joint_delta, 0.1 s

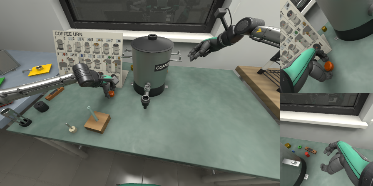R joints 113 50 -95 68 -78 50 -138, 731 -256 909, 3 57 -82, 96 -24 -12, 38, tips 15 21 124, 24 73 125, 7 74 125, -10 40 66, -22 39 59. L joints 92 58 -86 111 49 -62 56, 590 182 771, 2 1 -100, -99 12 -2, 45, tips 15 -17 124, 23 -77 125, 6 -77 125, -10 -40 66, -21 -39 59. Torso joints 134. Base. Head 2 30. Camera 210 3 1168, 69 3 -72, 3 -100 -1

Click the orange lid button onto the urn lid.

R500500500500500500500499t500501500i500500500m500500500r500501500l500500500 L494499498497493506503491t500496500i500505500m500505500r500500500l500500500 B500500500
